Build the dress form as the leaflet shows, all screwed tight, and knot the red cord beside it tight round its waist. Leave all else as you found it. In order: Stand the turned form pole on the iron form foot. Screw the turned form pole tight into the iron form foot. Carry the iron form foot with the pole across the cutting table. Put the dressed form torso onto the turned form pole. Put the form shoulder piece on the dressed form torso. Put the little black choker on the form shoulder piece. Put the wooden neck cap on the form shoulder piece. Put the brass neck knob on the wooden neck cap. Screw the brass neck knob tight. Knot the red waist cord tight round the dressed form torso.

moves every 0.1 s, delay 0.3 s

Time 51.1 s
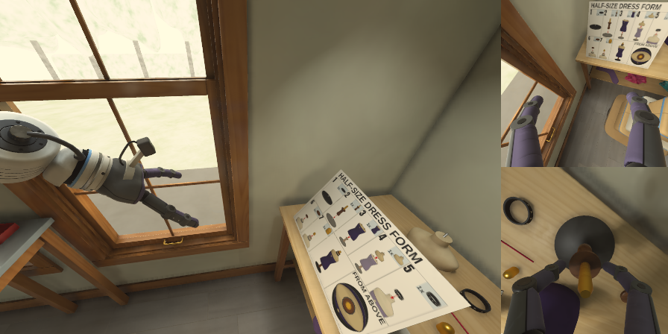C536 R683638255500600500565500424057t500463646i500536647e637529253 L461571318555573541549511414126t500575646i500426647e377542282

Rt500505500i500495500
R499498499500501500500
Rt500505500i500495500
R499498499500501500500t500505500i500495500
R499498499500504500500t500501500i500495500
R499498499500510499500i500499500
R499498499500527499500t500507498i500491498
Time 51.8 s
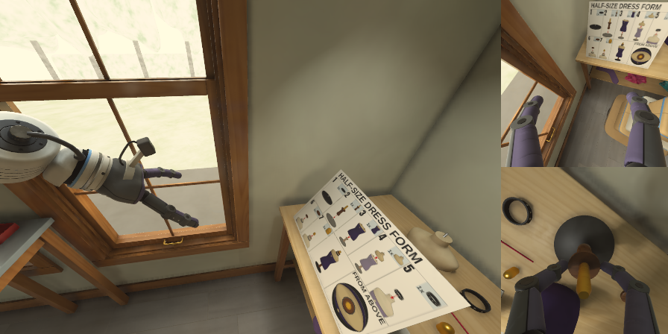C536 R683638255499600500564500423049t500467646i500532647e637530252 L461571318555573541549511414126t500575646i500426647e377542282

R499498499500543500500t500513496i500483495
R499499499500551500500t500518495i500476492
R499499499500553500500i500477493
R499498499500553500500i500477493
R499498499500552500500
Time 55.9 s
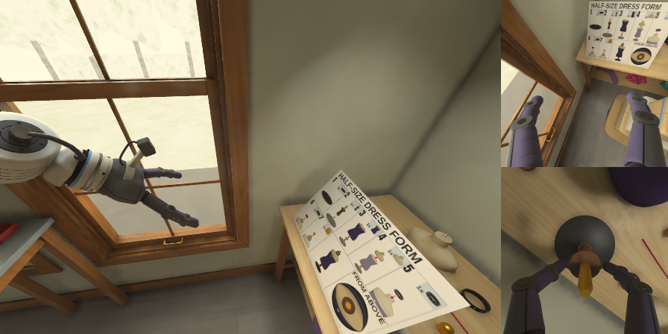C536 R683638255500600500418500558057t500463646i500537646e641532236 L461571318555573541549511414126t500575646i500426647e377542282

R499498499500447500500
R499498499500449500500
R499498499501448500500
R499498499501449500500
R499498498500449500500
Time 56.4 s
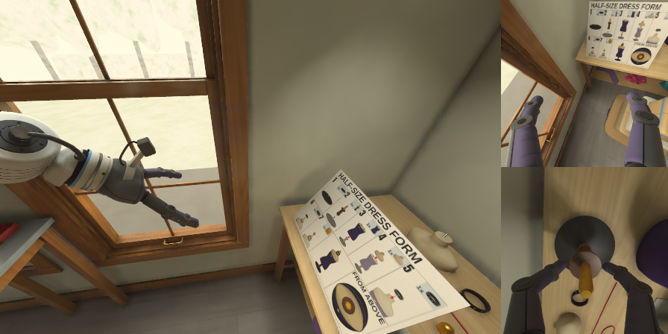C536 R683638255500600500407499463057t500463646i500537646e639529241 L461571318555573541549511414126t500575646i500426647e377542282

R499498499501447500500
R499498499501448500500
R499498499501448500500
R499498499500449500500
R499498499500452499500
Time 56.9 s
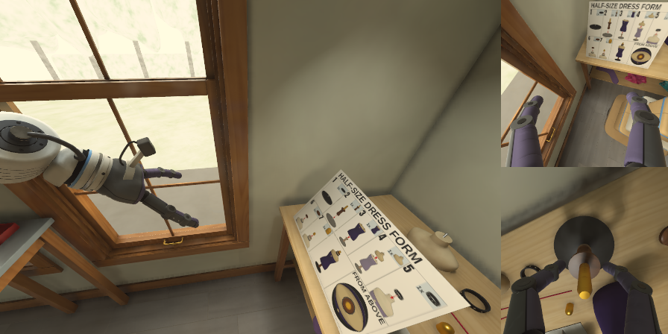C536 R683638255499600500480500402057t500463646i500537646e638528246 L461571318555573541549511414126t500575646i500426647e377542282

R499498499501471500500
R499498499501490500500
hold
hold
Rt500505500i500495500
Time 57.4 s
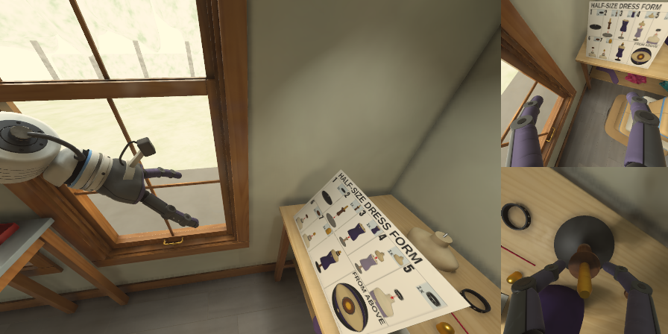C536 R683638255500600500561500420057t500463646i500537646e637529251 L461571318555573541549511414126t500575646i500426647e377542282

R499498499500501500500
Rt500505500i500495500
R499499499500501500500t500505500i500495500
R499499499500504500500t500505500i500495500
R499498499500510500500t500501500i500499500
R499498498500527500500t500506499i500490498
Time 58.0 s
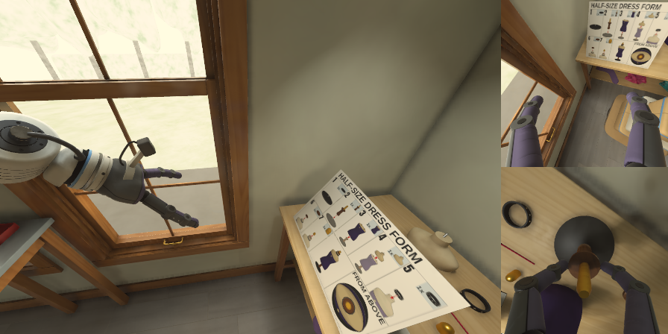C536 R683638255500600500561500421049t500467646i500533646e637529251 L461571318555573541549511414126t500575646i500426647e377542282

R499498498500544500500t500512497i500481495
R499498499500551500500t500516495i500477493
R499498499500552500500
R499498499500552500500t500517495i500477493e501500494
R499498499499552500500
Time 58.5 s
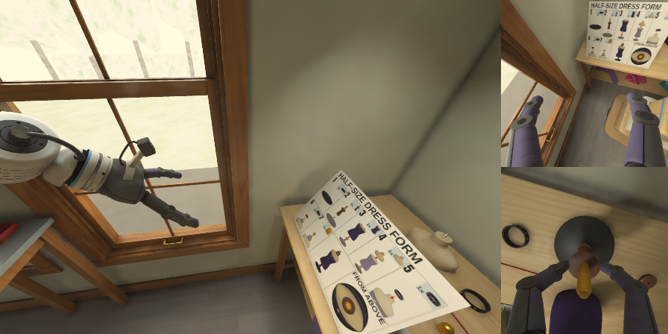C536 R683638255500600500526500403044t500469646i500530646e638528248 L461571318555573541549511414126t500575646i500426647e377542282

R499498499499553500500
R499498499500553499500
R499498499500553499500
R499498499500552500500
R500497499500552500500
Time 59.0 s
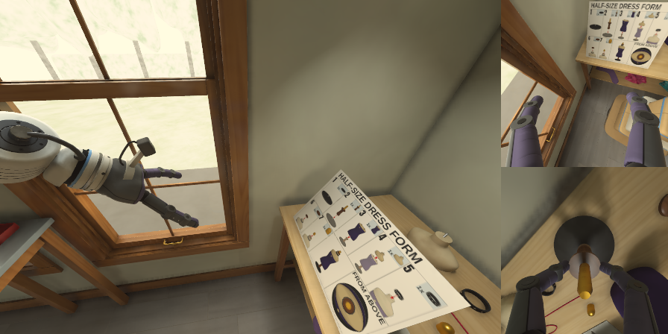C536 R683638255499600500433499426043t500470646i500530646e639528244 L461571318555573541549511414126t500575646i500426647e377542282

R500497499500552500500
R500498499500552500500
R500498500500552499500
R499497500500553499500
R500497499500552500500
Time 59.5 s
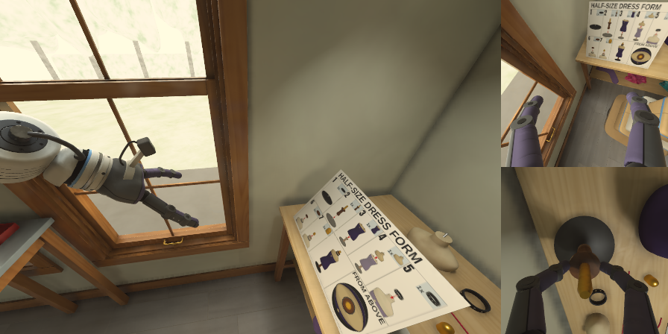C536 R683638255499600500401499517043t500470646i500530646e640530238 L461571318555573541549511414126t500575646i500426647e377542282

R500498499500552500500
R500497499500551500500
R500497499500552500500
R500497499500553500500
R500497499499553499500
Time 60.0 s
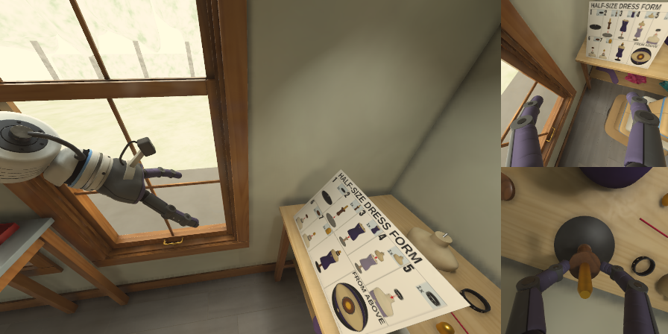C536 R682638255500600500461500592043t500470646i500530646e641534233 L461571319555573541549511414126t500575646i500426647e377542282

R500497499499548499500
R500497499500530500500
hold
hold
hold
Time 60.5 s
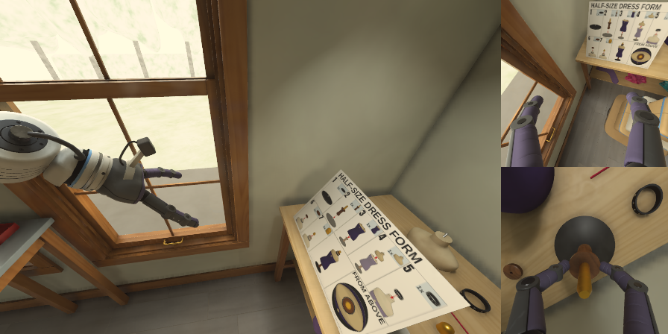C536 R682638256500600500554500584043t500470646i500530646e642537231 L461571318555573541549511414126t500575646i500426647e377542282

R500497498500499499500t500508498i500488497
R500497498500498499500t500501500i500499500
R500497498500495500500t500498500i500502500
R500498498500490500500t500496500i500504500
R499498499500473500500t500495500i500506500
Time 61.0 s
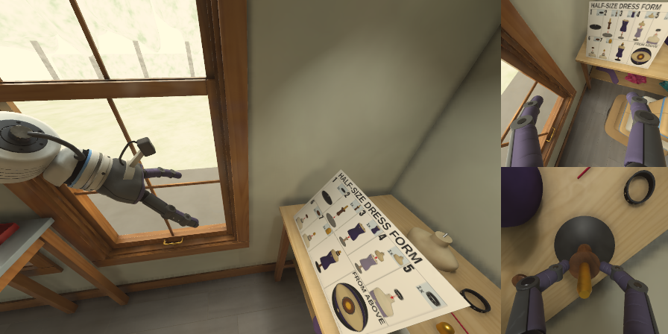C536 R683638256500600500562500579044t500469646i500530646e642537231 L461571318555573541549511414126t500575646i500426647e377542282

R499498499500456500500t500495500
R499498499500449500500t500497500i500503500
R499498499500448500500t500499500
R499499499501447500500
R498499499501447500500
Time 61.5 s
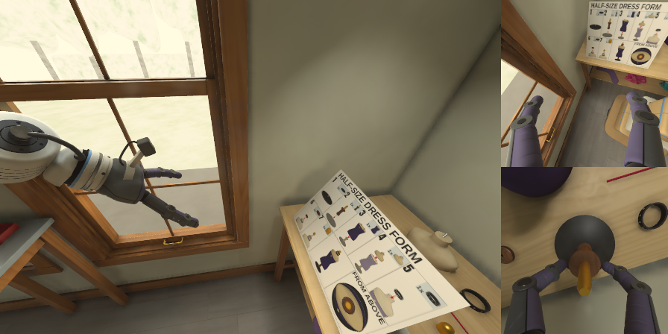C536 R683638255500600500517500599056t500463646i500536647e641536232 L461571318555573541549511414126t500575646i500426647e377542282

R498498499500447500500
R499498499500448500500
R499498499501448500500
R499498499501448500500
R499498499500448499500
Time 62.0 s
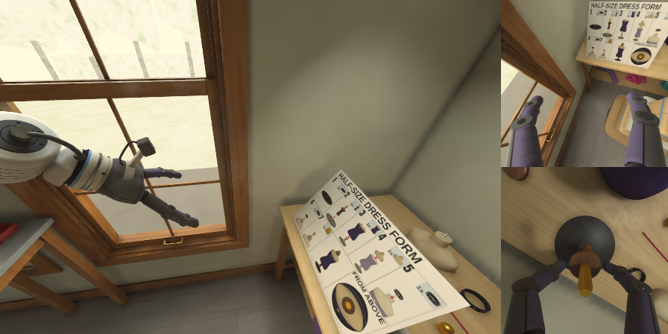C536 R683638255500600500426500567057t500463646i500536647e641533234 L461571318555573541549511414126t500575646i500426647e377542282

R499498499500448499500e497493513
R499498499500448500500
R499498498500447500500
R499498499501448500500
R499498499501447500500
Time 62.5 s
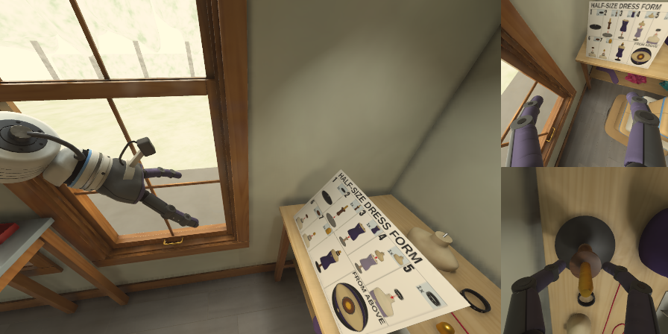C536 R683637255500600500404500474057t500463646i500536647e640529239 L461571318555573541549511414126t500575646i500426647e377542282

R499498499500448500500
R499498499500449500500
R499498499500447500500
R500498498501448500500
R500498499501448500500
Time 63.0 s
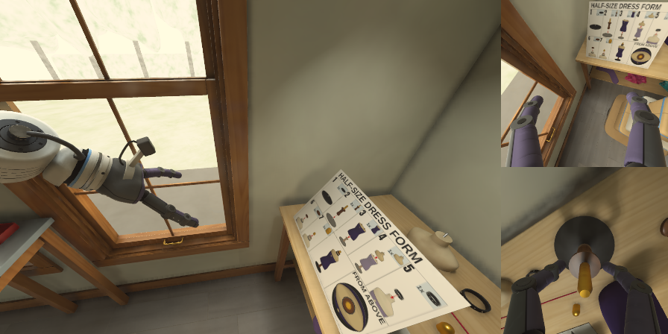C536 R683637255500600500470500404057t500463646i500536647e638528245 L461571318555573541549511414126t500575646i500426647e377542282

R499498499500452500500
R498499499500470500500
R499499499501489500500
hold
hold
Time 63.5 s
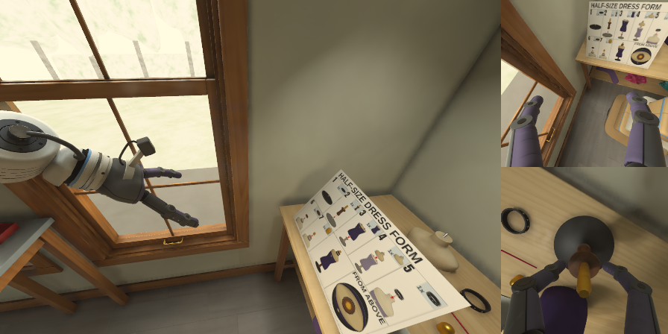C536 R683637255500600499559500419057t500463646i500536647e637529251 L461571318555573541549511414126t500575646i500426647e377542282

Rt500505500i500495500
R499498499500501500500
Rt500505500i500495500
R499498499500501500500t500505500i500495500
R499498499500504500500t500499500i500495500
